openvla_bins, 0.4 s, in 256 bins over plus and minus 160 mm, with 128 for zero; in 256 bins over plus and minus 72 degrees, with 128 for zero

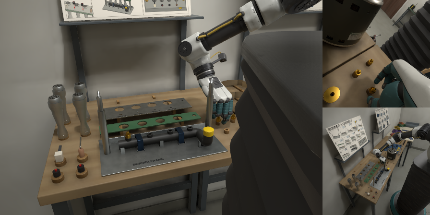R 188 33 760, 2 90 44, 54 36 -76, 17, tips 15 24 125, 15 69 125, 6 43 74, -10 40 66, -21 39 59. Base. Camera 393, -2 -90 -44

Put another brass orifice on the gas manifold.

128 129 128 128 128 128 26 128 132 128 128 125 128 128 128 128 128 128 128 128 128 128 128 128 128
